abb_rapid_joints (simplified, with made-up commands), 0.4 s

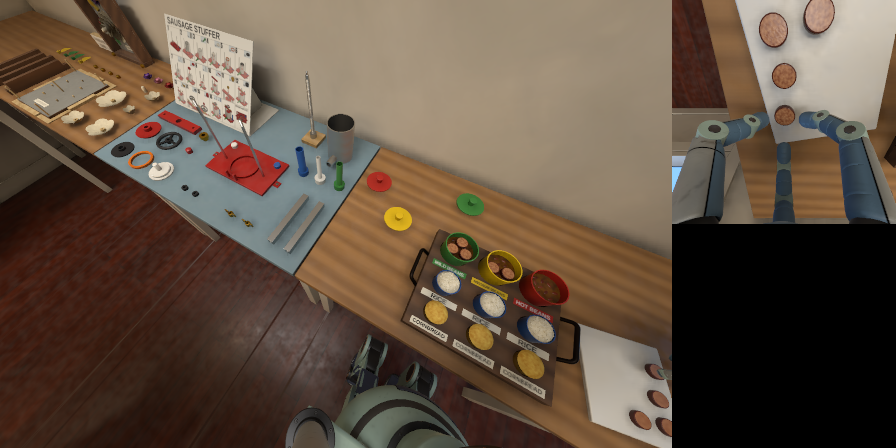R joints 48 31 90 9 52 -113, 345 -402 59, -1 0 -100, 50 86 0, 40, tips 0 -28 146, 24 14 147, -24 14 146. Torso joints 203. Base. Camera 33 242 613, 42 24 -88, 50 -87 0
MoveAbsJ [48.0,31.4,90.2,9.5,52.3,-113.1], v10, fine, tool0;
g_MoveTo 40.0;
Set_thumb [0.0,-28.0,146.3];
Set_index [24.2,14.3,146.6];
Set_middle [-24.2,13.8,146.4];
Set_torso [202.6];
Set_base [0.0,0.0,0.0];

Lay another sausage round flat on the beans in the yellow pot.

MoveAbsJ [47.5,34.2,91.5,10.0,48.1,-113.5], v100, fine, tool0;
g_MoveTo 40.4;
Set_thumb [0.0,-28.1,146.3];
Set_index [24.1,14.1,146.6];
Set_middle [-24.2,13.9,146.3];
Set_base [-0.1,-0.1,0.0];
